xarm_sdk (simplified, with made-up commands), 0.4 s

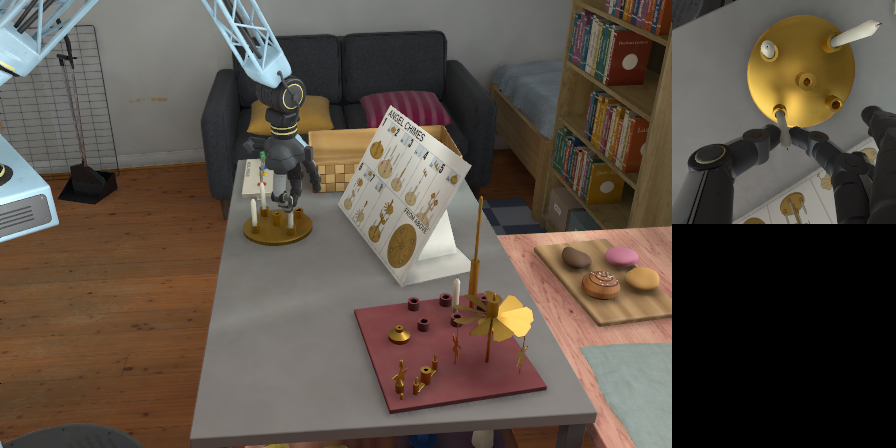R 699 -73 102, 6 6 -100, 85 52 8, 5, tips 0 -15 174, 30 94 176, 0 14 177, -30 94 176. Camera -62 -1254 798, 53 70 -48, 79 -61 -2
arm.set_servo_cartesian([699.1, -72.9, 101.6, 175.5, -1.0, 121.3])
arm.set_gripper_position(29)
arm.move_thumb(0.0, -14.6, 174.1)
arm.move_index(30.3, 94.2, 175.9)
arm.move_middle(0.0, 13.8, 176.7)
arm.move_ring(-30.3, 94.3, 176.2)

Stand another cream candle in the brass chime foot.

arm.set_servo_cartesian([697.4, -72.4, 83.2, 175.8, -1.2, 121.3])
arm.set_gripper_position(0)
arm.move_thumb(0.0, 3.7, 166.0)
arm.move_index(30.3, 94.3, 175.8)
arm.move_middle(0.0, -16.7, 161.1)
arm.move_ring(-30.3, 95.1, 175.9)
